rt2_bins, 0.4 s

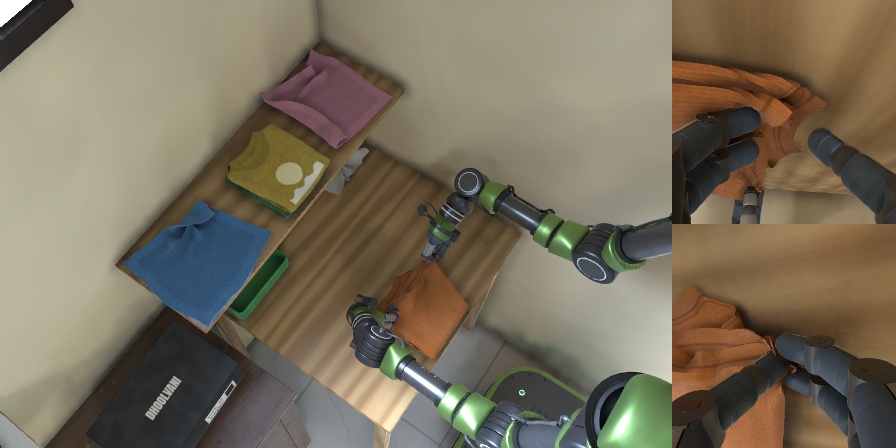R 548 -128 845, 0 33 -94, -15 -93 -33, 0, tips 0 -5 146, 12 4 146, -12 6 147. L 579 54 831, 0 -61 -79, 100 0 0, 30, tips 0 24 146, 12 -23 147, -12 -23 147. Base. Camera 282 552 2493, 29 -34 -90, -81 -58 -4

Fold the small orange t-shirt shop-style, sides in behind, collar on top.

0 128 126 127 126 129 125 255 128 128 128 128 128 128 128 128 128 128 128 128 128 128 128 194 128 128 128 128 128 127 128 128 128 128 128 128
